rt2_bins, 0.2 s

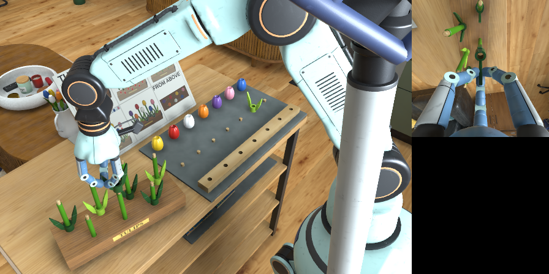R 397 340 216, 2 8 -100, -72 69 4, 2, tips 0 -9 147, 9 6 147, -6 4 146. Base. Camera -118 590 833, 48 -55 -68, -76 -65 0

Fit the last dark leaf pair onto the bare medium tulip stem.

0 129 127 119 128 128 128 254 128 128 128 128 128 128 128 128 128 128 128 128
